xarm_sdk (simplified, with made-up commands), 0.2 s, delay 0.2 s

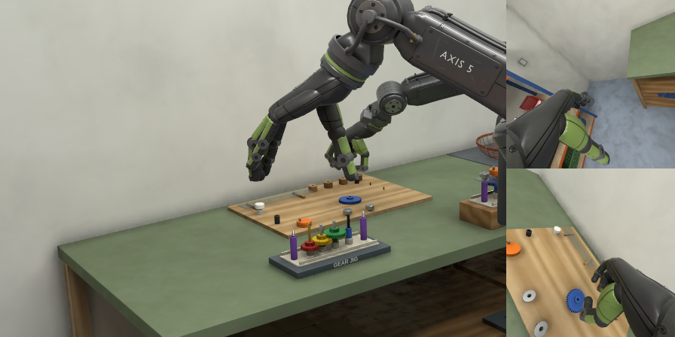R 501 -496 940, 5 -1 -100, 98 -21 5, 17, tips 17 24 106, 17 70 108, 6 43 74, -10 40 66, -21 39 59. L 312 474 1225, 0 0 -100, -100 0 0, 96, tips 15 12 123, 21 -106 124, 4 -106 125, -13 -107 122, -28 -104 102. Base. Camera 6 1472 1517, 34 -90 -26, -94 -34 -6
right.set_servo_cartesian([500.6, -495.5, 939.7, 177.3, -0.2, 77.8])
right.set_gripper_position(153)
right.move_thumb(16.8, 24.3, 106.4)
right.move_index(17.2, 69.7, 107.9)
right.move_middle(6.4, 43.4, 74.0)
right.move_ring(-9.8, 39.9, 66.0)
right.move_little(-21.1, 39.3, 59.4)
left.set_servo_cartesian([311.7, 474.0, 1224.6, 180.0, -0.1, -90.0])
left.set_gripper_position(850)
left.move_thumb(15.0, 12.0, 123.1)
left.move_index(21.1, -105.6, 124.2)
left.move_middle(4.0, -106.2, 125.3)
left.move_ring(-12.6, -106.9, 121.5)
left.move_little(-28.2, -104.4, 102.2)
base.move(0.0, 0.0, 0.0)

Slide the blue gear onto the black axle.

right.set_servo_cartesian([497.8, -510.8, 895.7, 177.1, -0.2, 77.8])
right.set_gripper_position(150)
right.move_thumb(16.7, 23.9, 107.2)
right.move_index(17.2, 69.8, 108.3)
right.move_middle(6.4, 43.4, 73.7)
right.move_ring(-9.9, 40.6, 65.7)
right.move_little(-20.9, 39.4, 59.6)
left.set_servo_cartesian([312.1, 474.0, 1224.5, 180.0, 0.0, -90.0])
base.move(0.0, -0.1, 0.0)
